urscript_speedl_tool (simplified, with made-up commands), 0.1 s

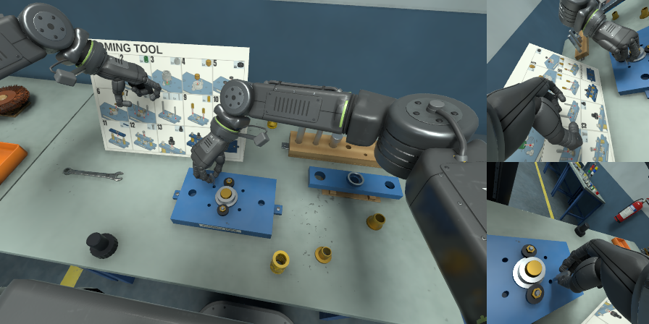R -74 464 302, 0 100 0, -82 -1 -58, 5, tips 13 30 104, 20 47 105, 5 48 105, -9 36 48, -18 35 44. L -238 356 434, 0 100 0, -92 0 -39, 26, tips 13 -13 91, 13 -66 92, 6 -37 63, -9 -34 56, -18 -33 50. Base. Head 9 53. Camera 546, 0 80 60, 100 0 0

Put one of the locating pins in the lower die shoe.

right: speedl(in_tool([-0.001, 0.001, 0.003, 0.03, 0.00, -0.04]), a=5)
right: rq_move(255)
right: set_thumb([0.000, 0.000, 0.000])
right: set_index([0.000, 0.000, 0.000])
right: set_middle([0.000, 0.000, 0.000])
right: set_ring([0.000, 0.000, 0.000])
right: set_little([0.000, 0.000, 0.000])
left: speedl(in_tool([0.001, -0.003, -0.001, 0.00, 0.00, 0.00]), a=5)
left: rq_move(172)
left: set_thumb([0.000, 0.000, 0.000])
left: set_index([0.000, 0.000, 0.000])
left: set_middle([0.000, 0.000, 0.000])
left: set_ring([0.000, 0.000, 0.000])
left: set_little([0.000, 0.000, 0.000])
set_base([0.000, 0.000, 0.00])
set_head([0.00, 0.00])
